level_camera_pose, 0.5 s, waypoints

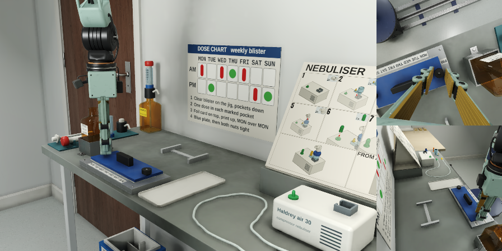R -265 347 1115, -1 100 0, -23 0 97, 35. Camera 408, 0 24 97, 100 0 0
R434587529499600500477500597035

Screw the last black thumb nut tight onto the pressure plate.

R434587529499600501447499585035
